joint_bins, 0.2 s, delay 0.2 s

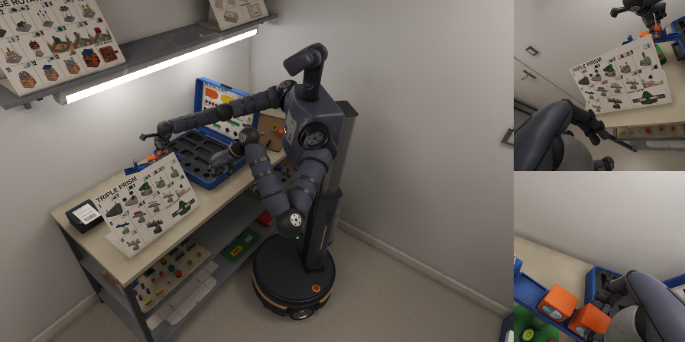R joints 68 14 -58 49 20 -98 94, 708 -254 198, 0 0 -100, 33 -94 0, 24, tips 16 27 124, 24 66 125, 6 66 125, -10 43 56, -22 42 51. L joints 58 53 -31 133 70 -101 41, 439 202 388, -1 0 -100, -94 34 1, 21, tips 15 -29 125, 24 -65 125, 7 -65 125, -10 -41 66, -21 -39 60. Torso joints 841. Base. Camera 511 1147 1192, -16 -75 -64, -98 19 2

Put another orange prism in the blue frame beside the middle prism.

128 126 128 123 127 131 127 26 128 128 128 128 128 128 128 128 128 128 128 128 128 128 128 128 128 128 128 128 128 128 57 128 128 128 128 128 128 128 128 128 128 128 128 128 128 128 128 128 128 128
